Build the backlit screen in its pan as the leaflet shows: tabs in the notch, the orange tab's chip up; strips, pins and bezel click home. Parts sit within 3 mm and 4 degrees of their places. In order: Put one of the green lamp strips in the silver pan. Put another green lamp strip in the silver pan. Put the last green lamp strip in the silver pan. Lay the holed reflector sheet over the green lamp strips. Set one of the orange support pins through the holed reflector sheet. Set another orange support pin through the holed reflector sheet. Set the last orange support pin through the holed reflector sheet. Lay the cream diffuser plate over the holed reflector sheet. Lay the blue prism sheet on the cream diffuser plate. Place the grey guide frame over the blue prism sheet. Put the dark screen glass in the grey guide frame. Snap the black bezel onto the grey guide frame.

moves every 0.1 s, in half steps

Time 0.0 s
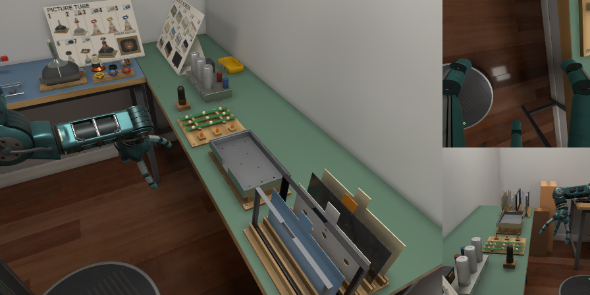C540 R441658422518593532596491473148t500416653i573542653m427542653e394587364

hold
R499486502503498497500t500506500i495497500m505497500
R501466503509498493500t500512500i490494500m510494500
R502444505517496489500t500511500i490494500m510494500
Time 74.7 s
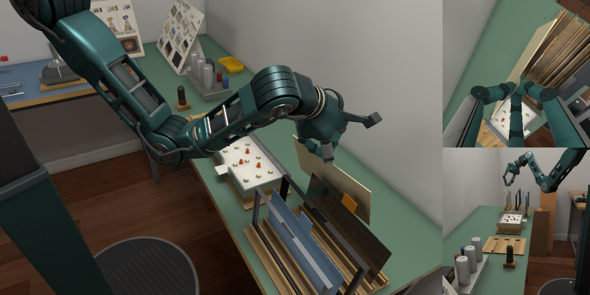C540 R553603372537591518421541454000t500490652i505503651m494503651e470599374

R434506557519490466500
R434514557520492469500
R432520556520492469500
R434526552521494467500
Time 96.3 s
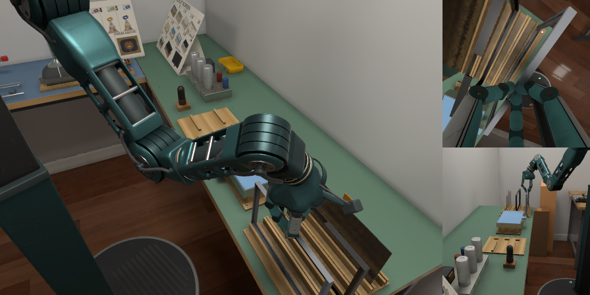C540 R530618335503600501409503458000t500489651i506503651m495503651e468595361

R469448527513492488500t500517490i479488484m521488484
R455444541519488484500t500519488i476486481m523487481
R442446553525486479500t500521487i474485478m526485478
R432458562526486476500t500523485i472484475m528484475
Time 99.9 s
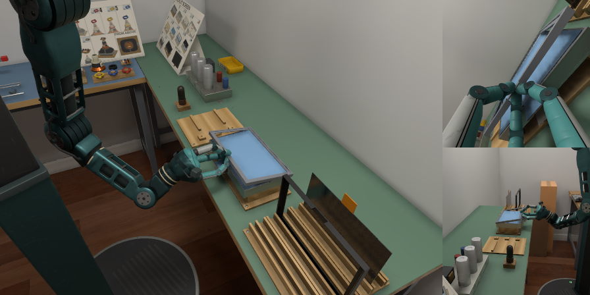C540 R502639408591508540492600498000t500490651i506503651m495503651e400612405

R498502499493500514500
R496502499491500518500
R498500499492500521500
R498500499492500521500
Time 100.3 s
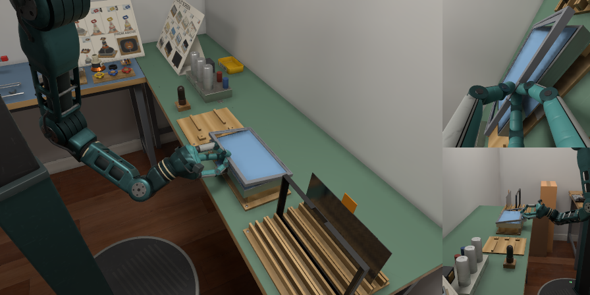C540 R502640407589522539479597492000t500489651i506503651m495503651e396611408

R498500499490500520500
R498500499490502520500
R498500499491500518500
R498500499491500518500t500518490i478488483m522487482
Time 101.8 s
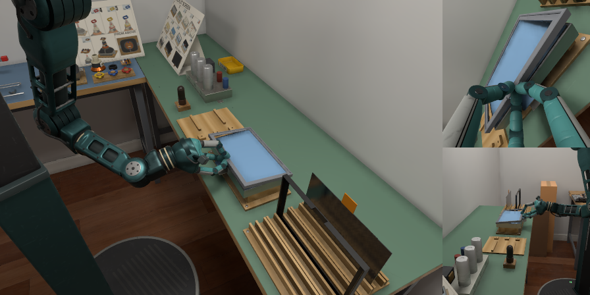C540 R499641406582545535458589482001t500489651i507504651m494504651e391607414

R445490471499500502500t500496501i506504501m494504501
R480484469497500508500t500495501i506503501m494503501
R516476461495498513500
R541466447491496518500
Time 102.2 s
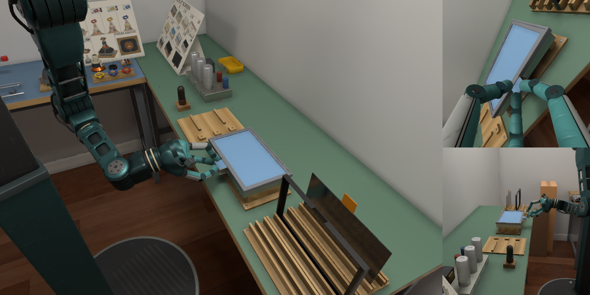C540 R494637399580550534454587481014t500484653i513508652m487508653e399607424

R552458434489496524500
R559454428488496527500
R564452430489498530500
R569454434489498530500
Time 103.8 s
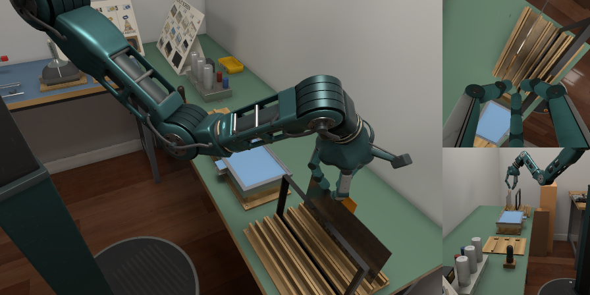C540 R559611352507600504409508459016t500484653i514508653m486508653e484584367

R551504485491500514500
R525504490
R508502496498500499500
hold
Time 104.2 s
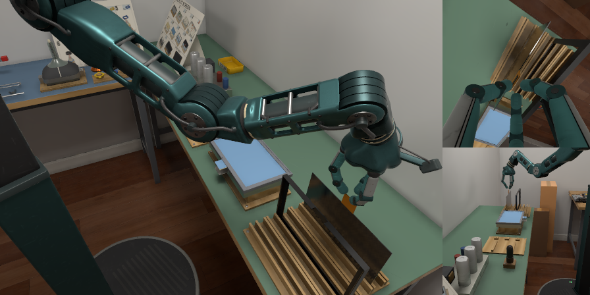C540 R565612350500600500409500459016t500484653i514508653m486508653e491575367

hold
R498510499498500499500
R498520499
R500526500
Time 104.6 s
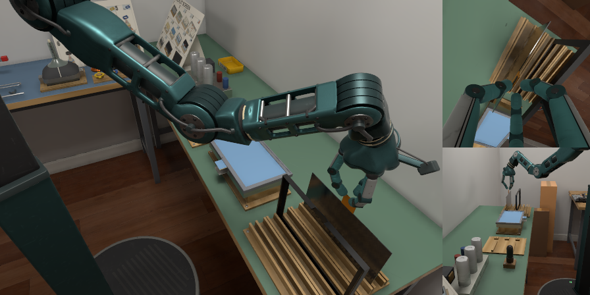C540 R565614350501600500409500459016t500484653i514508653m486508653e490576367

R500526500t500503500i497498500m503498500
R500520500t500505500i495497500m505497500
R500512500t500505500
Rt500505500i495497500m505497500
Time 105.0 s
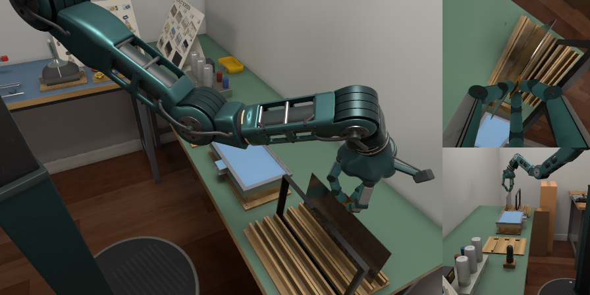C540 R565618350501600500409500459008t500488653i511506653m489506653e490577367

Rt500501500i495497500m505497500
Ri495497499m501499499
Rt500505498i494497497m506497497
R500500500t500515493i486492490m515491490
Rt500521488i477487482m524486482
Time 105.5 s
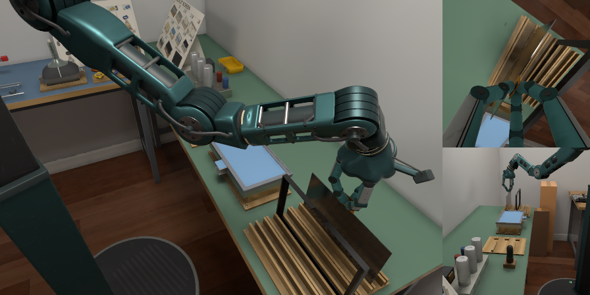C540 R565618350501600500409500459001t500489653i507504652m493504652e490577367

R500498500t500523486i475485479m526485479
R500494500m525486480
R500488500i476486481m524486481
R497482501
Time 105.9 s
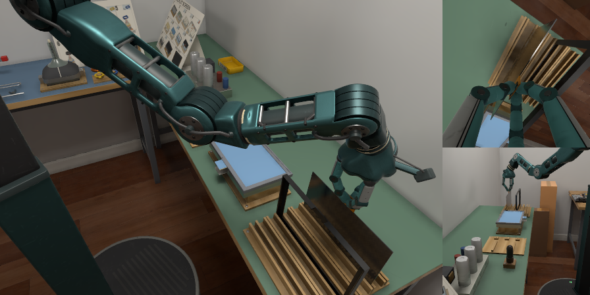C540 R565617350501600500409500459000t500490653i506503652m494503652e490577367

R492470505504500495500
R486460510508498490500
R475454516513496483500
R464452523517496478500
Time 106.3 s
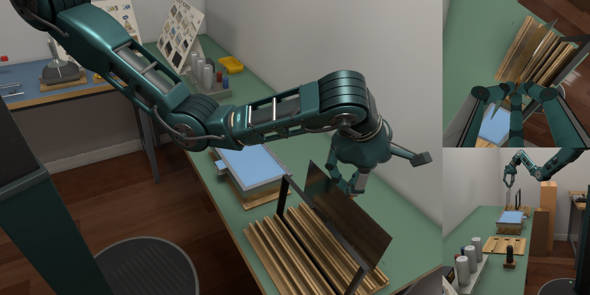C540 R562608352510599506410512458000t500490653i506503651m494503652e487581366

R453458529521494473500
R448464536522494470500
R444476543523494468500
R441488551521492467500m525486480
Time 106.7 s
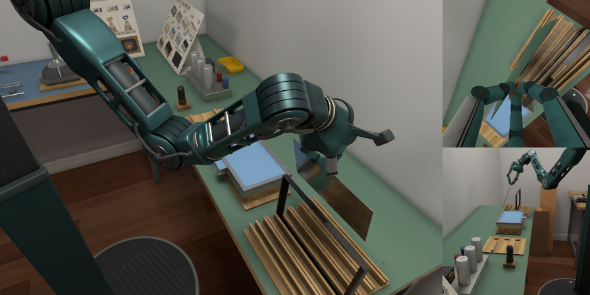C540 R551602361531592522418538458000t500490653i506503651m494503652e475593366

R436500557521492467500
R434508563519494466500
R431518566519494466500
R431526566517494466500
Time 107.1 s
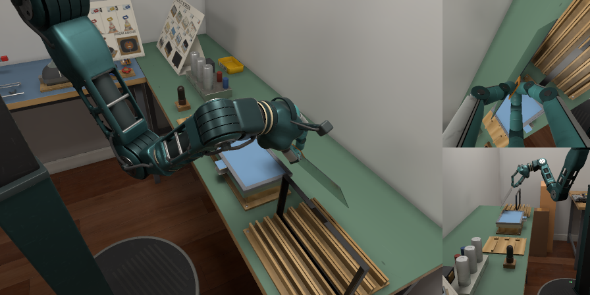C540 R537604374551578535432562461000t500490653i506503651m494503652e455608375

R429532565517494466500
R428534563517496466500
R428540561517498466500
R429544559517498466500
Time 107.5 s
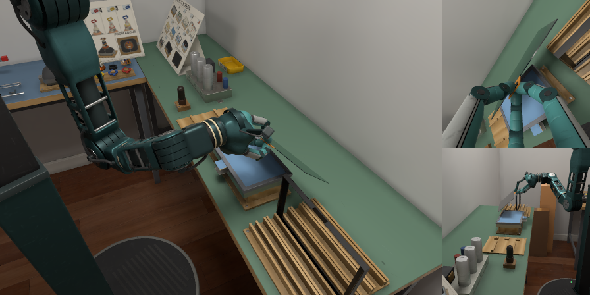C540 R523611388568559544451581468000t500489653i506503651m494503652e429616391

R429548553517500466500
R432552545520502465500
R437554538520504465500
R439556533519506466500
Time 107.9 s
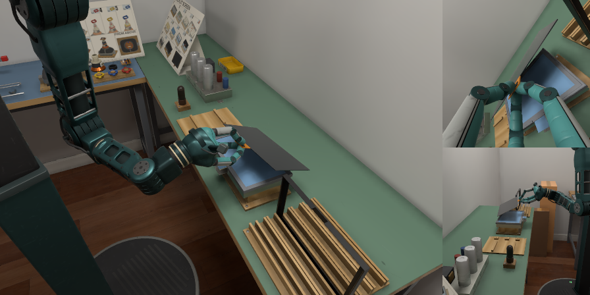C540 R508621397581533549473594481000t500489653i506503651m494503652e409614407

R441560527519508466500
R443562522519510466500
R447562517518510468500
R452560514516510470500
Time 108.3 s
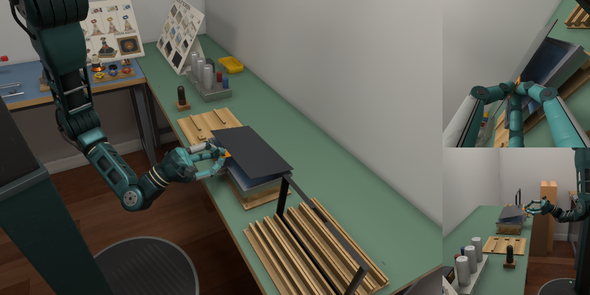C540 R496634402589507545494600496000t500489653i506503651m494503652e404612414

R460552509513508475500
R470540506511506483500
R486520503506502489500
hold
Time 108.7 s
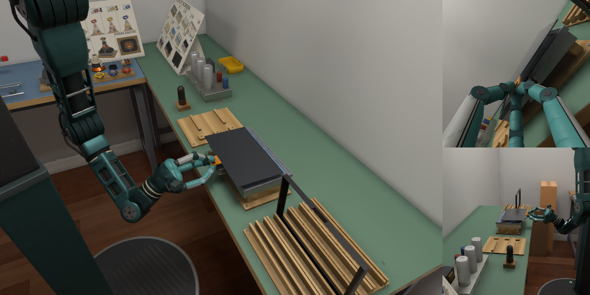C540 R491641403591494540506600503000t500489653i506503651m494503652e407613410

hold
hold
R500500500
hold
R500506500501500498500
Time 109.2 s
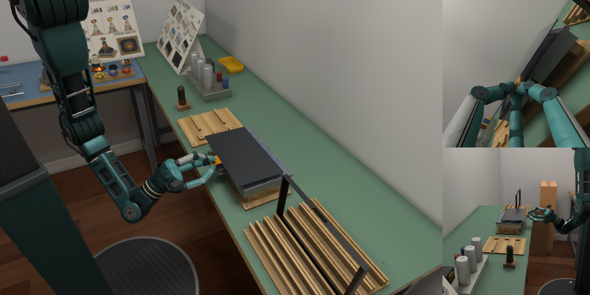C540 R491641403591494541506600502000t500489653i506503651m494503652e407613410

R502510501
R502514501501500496500
R502514501
R502512501
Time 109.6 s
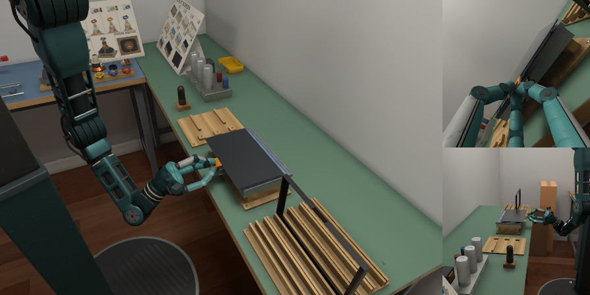C540 R492643403591492541507600503000t500489653i506503651m494503652e409614407

R500508500m524486481
R499506502500498500500t500516490i483490487m517490487
Rt500504496i497498496m503498496
Rt500495499i508504500m492504500
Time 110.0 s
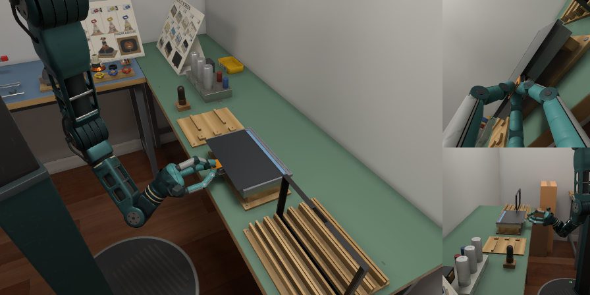C540 R492645403591492541507600503000t500489652i506503651m494503651e411614406

Rt500494500i509505501m491505501
Rt500494501i509505502
Rt500497501
Ri502501501
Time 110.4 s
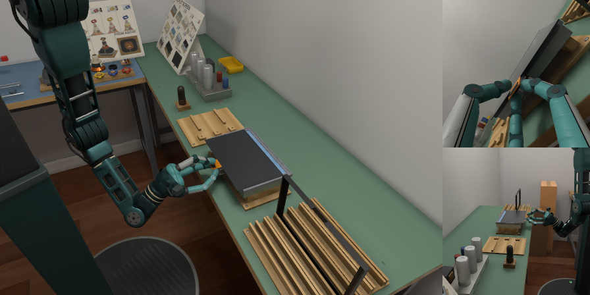C540 R492645403591492541507600503017t500482653i515509652m486508652e411614406

Rt500501500
R496500499499500502500i499500500
R494500498498500506500
R489498496493500514500
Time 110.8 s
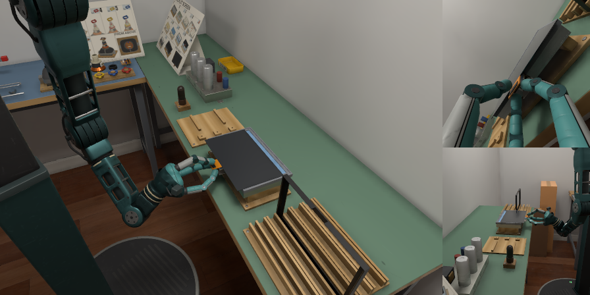C540 R491645403591495542504600502017t500483653i515509653m485508652e410614408

R483496494489502524500
R479496492487502529500
R481498493486502531500
R484504492486500531500
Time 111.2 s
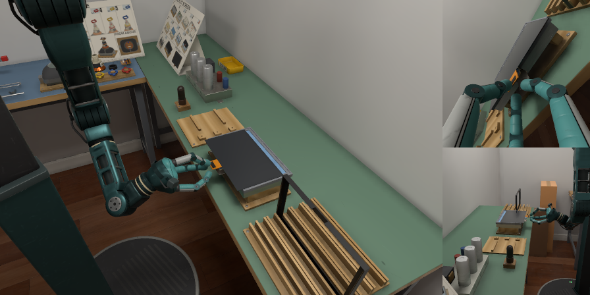C540 R487645401590519540483598492017t500483653i515509653m485508652e410611422

R488508493486500531500
R492510497488500526500
R496508499493500519500
R498504499497500509500
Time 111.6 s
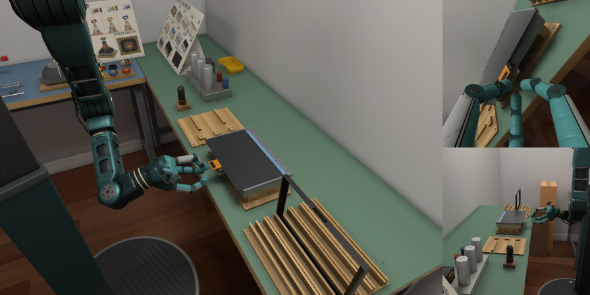C540 R485647400585537538467593485017t500483653i515509653m485508652e411608428

R500500500
hold
hold
R504500501
R508500503
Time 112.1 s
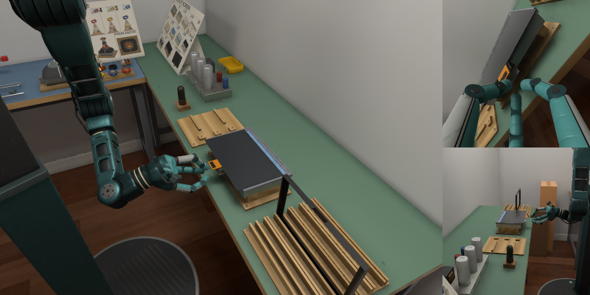C540 R486647400585537538466593485017t500483653i515509653m485508652e411608429

R511500506499500502500
R512500507
R514500507
R515500506
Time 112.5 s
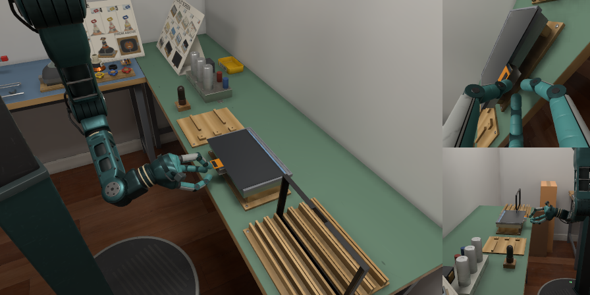C540 R488647402584538538465592484017t500484652i515509653m485508652e406608427

R515500506
R513500505
R509500503
R508502503
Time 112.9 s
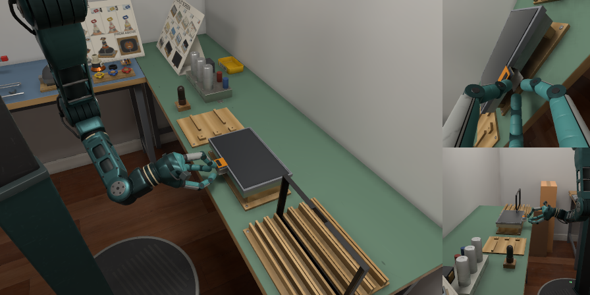C540 R491647403584538538465593484017t500484652i515509653m485508652e402608424

hold
hold
Rt500499500
hold
R498498499
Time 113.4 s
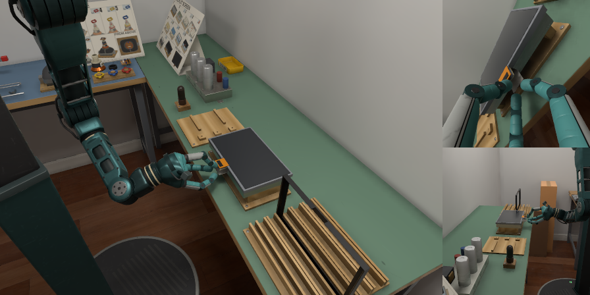C540 R491648403584538538465593484017t500484652i515509653m485508652e401608423

R495494492
R492490480499500504500t500496500i502501500m497501500
R498480461495498513500t500494500i504503500m495503500
R511470442490496520500t500495500
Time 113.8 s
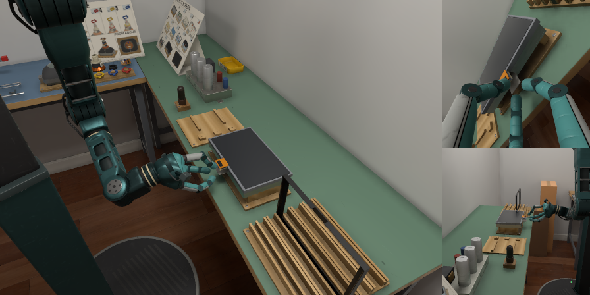C540 R491645397582544537460590482024t500479652i517510652m482510652e406609425

R532458426488496527500
R547450419486496533500
R560446418485496535500
R568446421485498535500
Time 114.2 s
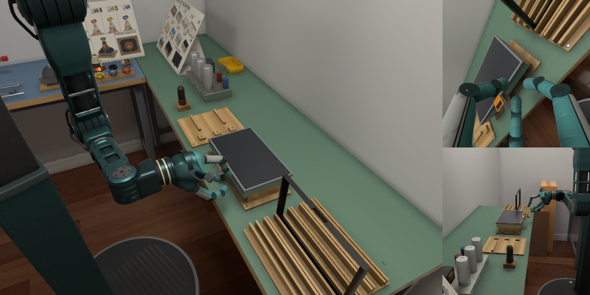C540 R501635380567566534441575471028t500478652i519511653m480511652e412614412

R572448426485498535500
R573448429485500535500
R576450432483500534500
R577452435482502536500
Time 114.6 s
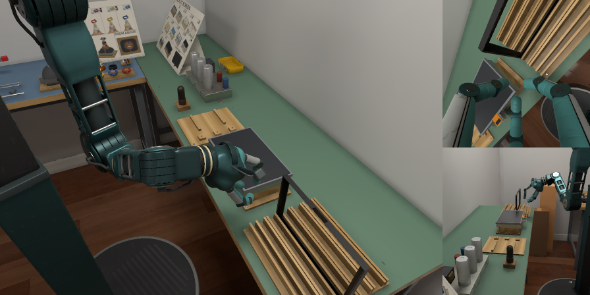C540 R516625365547584525425554462028t500478652i519511653m480511652e430616388

R578454439482502536500
R579456442483502534500
R578462444483504534500
R578470446483504534500
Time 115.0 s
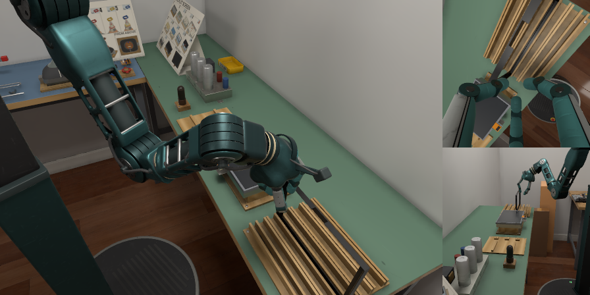C540 R532617352524596513413527459028t500478652i519511653m480511652e456606370

R574480449481504534500
R571488454482502532500
R558494464485502524500
R544498474489502517500
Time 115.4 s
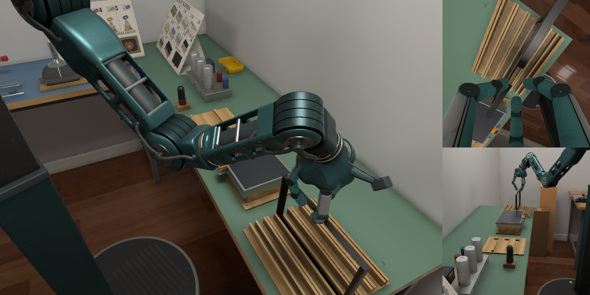C540 R546615343502600502409503459028t500478652i519511653m480511652e476590364

R523502485492502510500
hold
hold
hold
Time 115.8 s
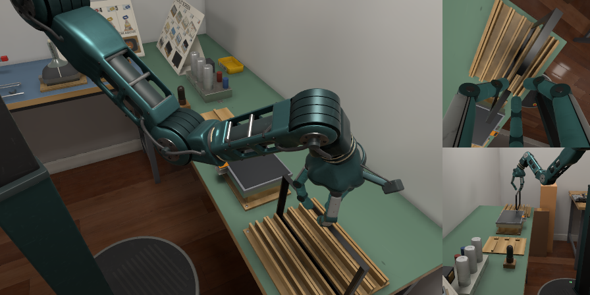C540 R547615342499600499409499460028t500478652i519511653m480511652e480587363

hold
R500508500
R500514500
R500518500503500499500
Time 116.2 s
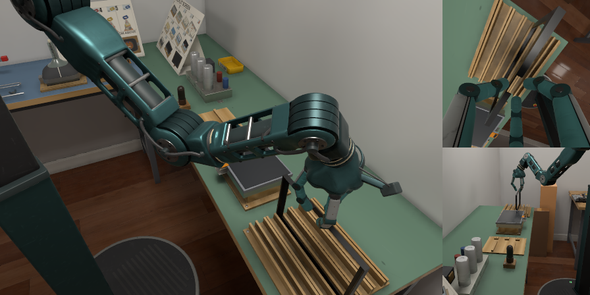C540 R547617342500600500409500460028t500478652i519511653m480511652e479587364

R500518500
R500518500
R500516500t500502500i497498500m502499500
Rt500505500i495497500m504498500
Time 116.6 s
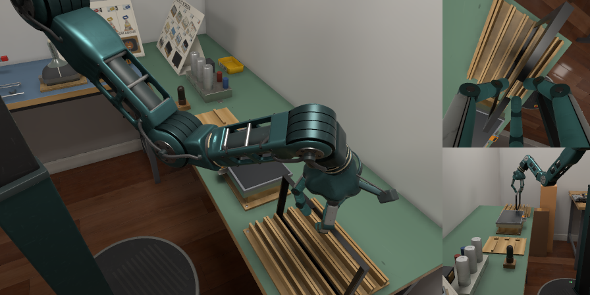C540 R547620342500600501409500460026t500479652i518510653m481511652e478589364

R501502503
R503500503t500505500i495497500m504498500
R506500502t500505500i495497500m504498500
R506500502t500505500i495497500m504498500
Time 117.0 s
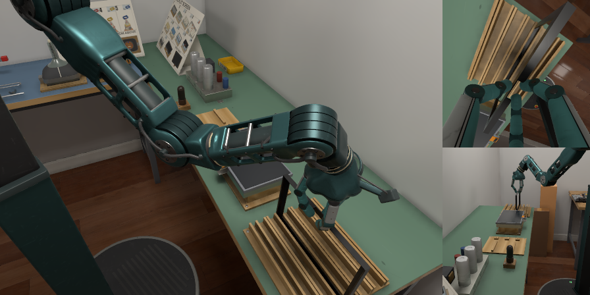C540 R548620342500600501409500460016t500484653i513507653m485509653e479588364

R506500502t500499500i495497500m504497500
R503500503i494497499m505497500
R503500503i494496499m505497500
Ri494497499m505497499
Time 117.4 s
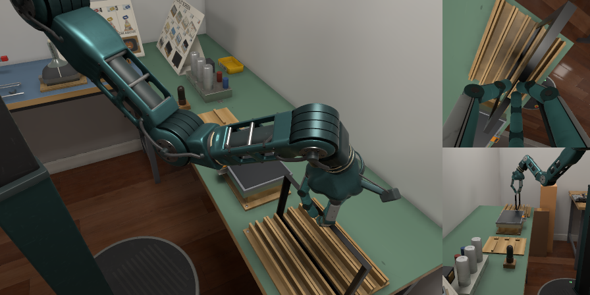C540 R549620342500600501409500460009t500482653i507504653m490506653e479588364

R502500501m505497500
Rm506497500
hold
R500496500t500511496i487492492m513492491
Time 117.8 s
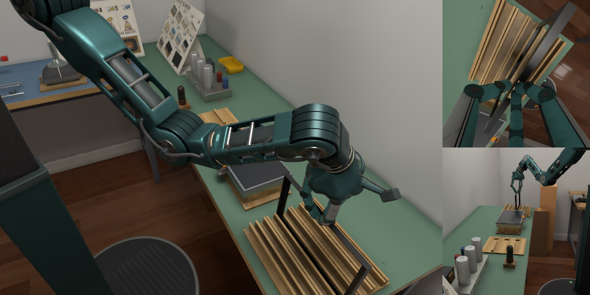C540 R549620342500600501409500459005t500483653i506503653m492504654e479588364

R500492500t500521490i475486481m525486480
R499484502501498498500t500523487i471483476m528484475
R497474503501498496500t500515491i476486481m523487481
R489460507506500489500t500515492m523487482
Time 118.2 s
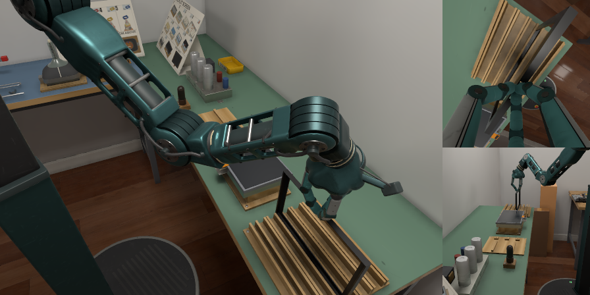C540 R549616343502600501409503459000t500489651i504502652m494504652e479588364

R482450513511498483500
R474450518517496477500
R468454524521496472500t500517490i473484478m526485479
R464464529521498467500t500519488i470483474m529483475
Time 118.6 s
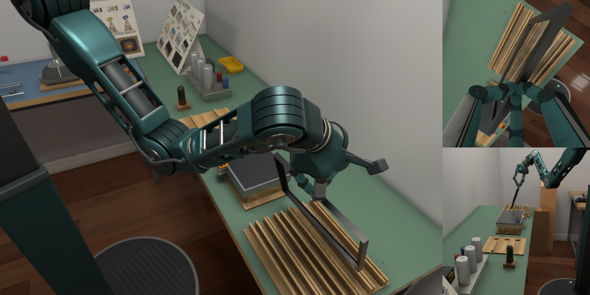C540 R543606348521597514412525459000t500490651i504502652m494504652e473592362

R461472537521496467500t500521486i468481471m531482472
R459486542521496467500
R457498548519496466500
R455510554520498465500
